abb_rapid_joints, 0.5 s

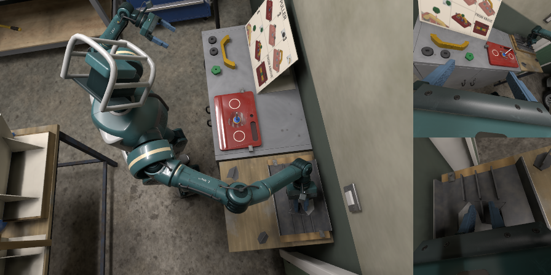R joints 87 49 -115 59 -114 88 124, 500 -568 41, -21 -64 -74, -95 30 0, 28. L joints -36 45 71 139 -68 79 -8, 294 331 249, 62 -59 -52, -53 -80 28, 110. Torso joints 457. Base. Camera 224 -544 1269, 3 33 -94, 91 -39 -11
T_ROB_R: MoveAbsJ [87.3,48.8,-115.3,58.6,-114.3,87.8,124.1], vmax, fine, tool0;
T_ROB_R: g_MoveTo 27.7;
T_ROB_L: MoveAbsJ [-36.1,45.3,70.6,138.7,-67.9,79.3,-8.1], vmax, fine, tool0;
T_ROB_L: g_MoveTo 110.0;
Set_torso [456.6];
Set_base [0.0,0.0,0.0];

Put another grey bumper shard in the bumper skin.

T_ROB_R: MoveAbsJ [96.0,58.6,-116.1,79.2,-120.4,90.2,120.9], vmax, fine, tool0;
Set_base [-0.1,-0.1,0.0];
